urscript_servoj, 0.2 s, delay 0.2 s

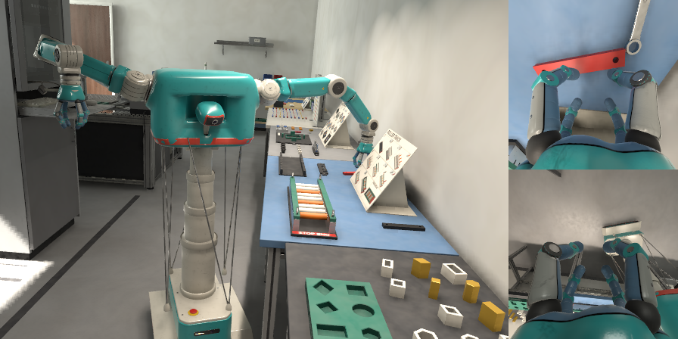R joints 66 117 -60 121 112 -86 -101, 303 -481 304, 1 -1 -100, -57 82 -1, 42, tips 0 -28 123, 28 0 123, 0 27 123, -28 0 123. L joints 27 102 -123 57 13 46 24, 28 817 46, 3 -1 -100, -54 84 -2, 57, tips 0 35 123, 35 0 123, 0 -35 123, -35 0 123. Torso joints 480. Base. Camera 1729 -327 559, -91 30 -27, 30 95 6
servoj([1.1584, 2.0349, -1.0400, 2.1189, 1.9519, -1.5026, -1.7660]) # right
rq_move(171) # right
set_thumb([0.000, -0.028, 0.123]) # right
set_index([0.028, 0.000, 0.123]) # right
set_middle([0.000, 0.027, 0.123]) # right
set_ring([-0.028, 0.000, 0.123]) # right
servoj([0.4710, 1.7827, -2.1491, 1.0027, 0.2213, 0.8083, 0.4269]) # left
rq_move(140) # left
set_thumb([0.000, 0.035, 0.123]) # left
set_index([0.035, 0.000, 0.123]) # left
set_middle([0.000, -0.035, 0.123]) # left
set_ring([-0.035, 0.000, 0.123]) # left
set_torso([0.480])
set_base([0.000, 0.000, 0.0000])

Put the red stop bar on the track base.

rq_move(170) # right
set_thumb([0.000, -0.027, 0.123]) # right
set_ring([-0.027, 0.000, 0.123]) # right
servoj([0.4656, 1.8325, -2.1725, 1.1227, 0.2243, 0.7327, 0.5561]) # left
set_index([0.034, 0.000, 0.123]) # left
set_ring([-0.034, 0.000, 0.123]) # left
set_base([0.000, 0.000, -0.0003])
